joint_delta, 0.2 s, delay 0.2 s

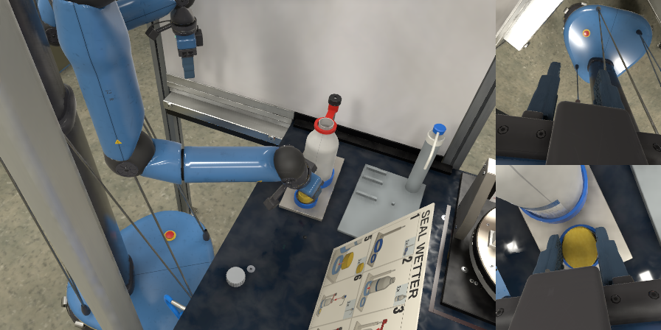R joints 8 -7 94 25 -66 -53, 476 -185 55, 41 33 -85, 63 -78 0, 41. L joints 0 -34 141 0 -107 0, 225 215 173, 0 0 -100, 0 -100 0, 42. Torso joints 818. Base. Camera 168 -838 915, 15 65 -74, 98 -20 2

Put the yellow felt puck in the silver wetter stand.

R486510494462479528498 L500501500500500500500 B500500500
